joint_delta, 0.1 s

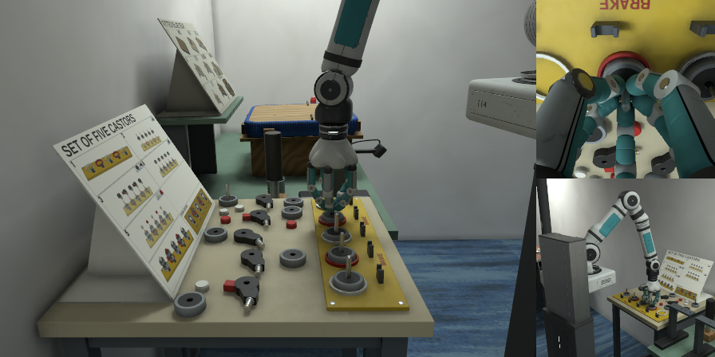R joints 26 36 127 1 16 -52, 416 -170 51, 0 0 -100, 90 43 0, 13, tips 0 -14 146, 14 -4 146, 9 11 147, -8 12 147, -14 -4 146. Torso joints 751. Base. Camera 662 682 399, -12 -94 -31, -99 13 -4

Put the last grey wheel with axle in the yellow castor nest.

R499483504499512501501t500499500i500500500m500500500r500501500l500500500 B500500500
